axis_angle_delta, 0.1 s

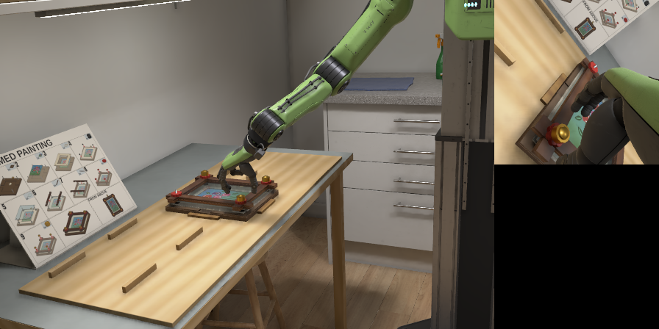R 354 -583 98, -26 -4 -96, 11 -99 1, 62, tips 15 7 124, 24 83 126, 6 86 126, -10 40 66. Base. Camera 1692 152 648, -84 -45 -30, -45 89 -7

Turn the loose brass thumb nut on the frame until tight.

position: 0.0 0.0 0.0; gripper: 4.1; thumb: 0.0 1.2 0.0; index: 0.0 -1.1 0.0; middle: 0.0 -1.2 0.0; ring: 0.0 0.0 -0.1
base: 0.0 0.0 0.0
